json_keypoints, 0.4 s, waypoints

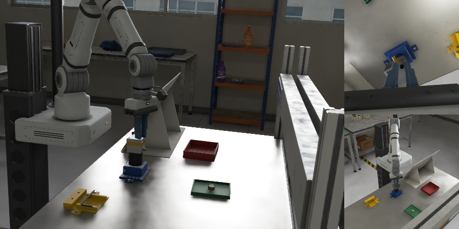R 440 -321 950, 1 0 -100, -43 -90 0, 14. Base. Camera 761 -1538 1349, -17 95 -25, 98 19 5
{"arm": {"points": [439.8, -320.6, 1070.2, 447.7, -305.4, 950.2, 433.0, -336.0, 950.2]}, "base": [0.0, 0.0, 0.000]}

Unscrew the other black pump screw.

{"arm": {"points": [438.8, -320.7, 1069.8, 443.9, -311.9, 949.8, 434.6, -329.6, 949.8]}}
